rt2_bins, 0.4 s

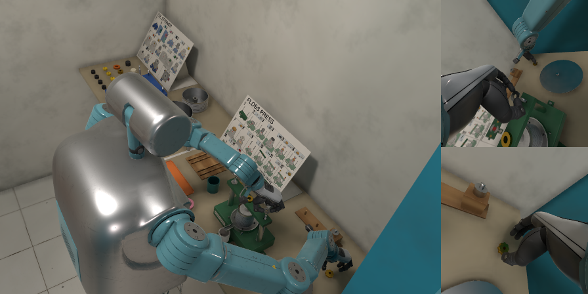R 623 -327 53, 0 0 -100, 89 -45 0, 44, tips 15 17 124, 24 76 125, 7 77 125. L 456 -105 222, 0 -1 -100, -87 50 -1, 10, tips 18 -29 107, 18 -64 108, 6 -45 64. Base. Camera -200 -653 1264, 45 58 -68, 84 -53 10

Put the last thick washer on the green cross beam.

0 128 128 128 128 128 128 138 128 128 128 128 128 128 128 128 128 128 128 116 128 128 128 255 128 128 128 128 128 128 128 128 128 128 128 128
